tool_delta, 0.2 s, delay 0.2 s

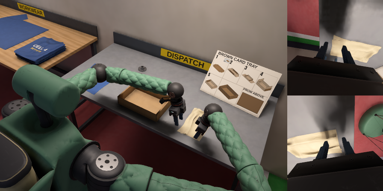R 324 1005 841, -17 97 15, -55 3 -83, 44. L 220 970 905, 19 98 -11, 54 -1 84, 45. Base. Camera 1054, 1 65 76, 100 -2 0

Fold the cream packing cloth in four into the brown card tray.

R500500500 L476498540499500500500 B500500500
